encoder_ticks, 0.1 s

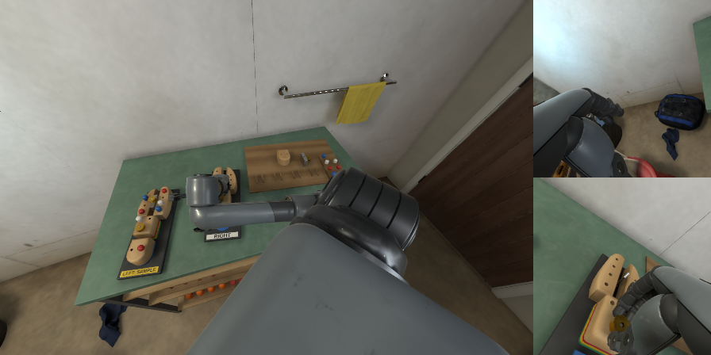R joints 5 37 -36 127 -6 -110 91, 454 -241 90, 0 -1 -100, 61 -79 1, 17, tips 16 30 123, 25 63 124, 6 64 124, -14 43 56. L joints -10 63 45 133 75 -98 20, 415 444 356, 0 0 -100, -100 0 0, 96, tips 17 13 122, 29 -106 123, 6 -107 125, -18 -107 121. Torso joints 660. Base. Head -52 50. Camera 98 -60 630, 39 -51 -77, -79 -61 0
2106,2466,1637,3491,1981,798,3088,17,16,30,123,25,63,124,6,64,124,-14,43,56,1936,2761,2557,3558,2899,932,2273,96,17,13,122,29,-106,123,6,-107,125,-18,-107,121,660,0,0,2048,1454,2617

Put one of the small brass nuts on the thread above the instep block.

2087,2495,1650,3515,2006,842,3044,16,16,29,123,25,63,124,6,64,124,-13,43,56,1935,2760,2558,3560,2899,931,2274,96,17,13,122,29,-106,123,6,-107,125,-18,-107,121,660,0,0,2048,1454,2617
